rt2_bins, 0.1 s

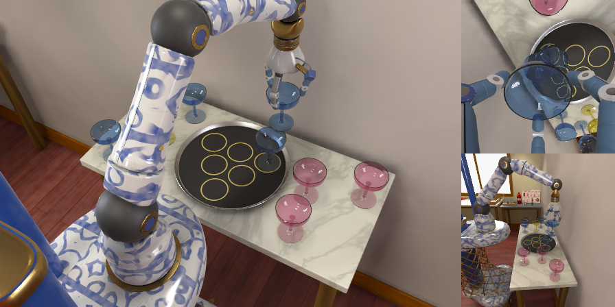R 577 -79 259, 1 -1 -100, -55 84 -1, 79, tips 0 -48 146, 41 24 146, -41 24 146. Base. Camera -230 -405 1011, 56 34 -75, 49 -87 -3

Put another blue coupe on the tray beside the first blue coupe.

0 123 145 128 128 127 131 140 128 128 128 128 128 128 128 128 128 128 128 128
